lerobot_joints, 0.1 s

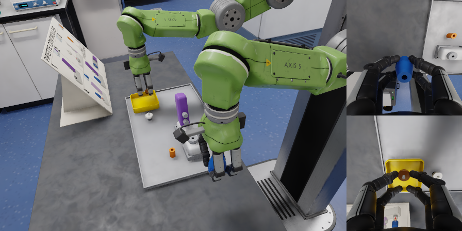R joints 4 2 56 42 137 124 43, 558 -229 65, 0 0 -100, 0 100 0, 22, tips 18 -19 146, 18 19 146, -18 12 144, -18 -12 144. L joints 5 -27 86 50 55 -141 140, 467 228 136, 0 0 -100, 0 -100 0, 17, tips 18 16 146, 18 -16 145, -18 -15 145, -18 15 145. Torso joints 790. Base. Camera 622 532 570, -16 -75 -65, -96 27 -7
{"right_j1.pos": 3.7, "right_j2.pos": 2.5, "right_j3.pos": 56.0, "right_j4.pos": 41.6, "right_j5.pos": 136.7, "right_j6.pos": 124.0, "right_j7.pos": 43.0, "right_grip.pos": 17, "right_thumb_x.pos": 18.4, "right_thumb_y.pos": -19.2, "right_thumb_z.pos": 146.4, "right_index_x.pos": 18.4, "right_index_y.pos": 18.6, "right_index_z.pos": 146.3, "right_middle_x.pos": -18.4, "right_middle_y.pos": 11.9, "right_middle_z.pos": 144.1, "right_ring_x.pos": -18.4, "right_ring_y.pos": -11.9, "right_ring_z.pos": 144.1, "left_j1.pos": 4.5, "left_j2.pos": -27.1, "left_j3.pos": 86.1, "left_j4.pos": 50.4, "left_j5.pos": 54.7, "left_j6.pos": -141.1, "left_j7.pos": 140.4, "left_grip.pos": 13, "left_thumb_x.pos": 18.4, "left_thumb_y.pos": 16.2, "left_thumb_z.pos": 145.5, "left_index_x.pos": 18.4, "left_index_y.pos": -16.4, "left_index_z.pos": 145.3, "left_middle_x.pos": -18.4, "left_middle_y.pos": -15.2, "left_middle_z.pos": 145.2, "left_ring_x.pos": -18.4, "left_ring_y.pos": 15.3, "left_ring_z.pos": 145.5, "t1.pos": 789.6, "forward.pos": 0.0, "left.pos": 0.0, "turn_left.pos": 0.0}

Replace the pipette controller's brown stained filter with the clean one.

{"right_j1.pos": 3.7, "right_j2.pos": 3.4, "right_j3.pos": 54.2, "right_j4.pos": 41.4, "right_j5.pos": 137.7, "right_j6.pos": 122.4, "right_j7.pos": 44.0, "right_grip.pos": 6, "right_thumb_x.pos": 18.4, "right_thumb_y.pos": -13.2, "right_thumb_z.pos": 144.4, "right_index_x.pos": 18.4, "right_index_y.pos": 10.1, "right_index_z.pos": 143.3, "right_middle_x.pos": -18.4, "right_middle_y.pos": 12.1, "right_middle_z.pos": 143.9, "right_ring_x.pos": -18.4, "right_ring_y.pos": -12.1, "right_ring_z.pos": 143.9, "left_j1.pos": 4.5, "left_j2.pos": -27.1, "left_j3.pos": 86.1, "left_j4.pos": 50.4, "left_j5.pos": 54.7, "left_j6.pos": -141.1, "left_j7.pos": 140.4, "left_grip.pos": 1, "left_thumb_x.pos": 17.6, "left_thumb_y.pos": 8.7, "left_thumb_z.pos": 142.4, "left_index_x.pos": 19.4, "left_index_y.pos": -5.3, "left_index_z.pos": 141.2, "left_middle_x.pos": -17.4, "left_middle_y.pos": -5.9, "left_middle_z.pos": 142.3, "left_ring_x.pos": -17.4, "left_ring_y.pos": 5.8, "left_ring_z.pos": 142.3, "t1.pos": 789.6, "forward.pos": -0.2, "left.pos": 0.0, "turn_left.pos": 0.0}
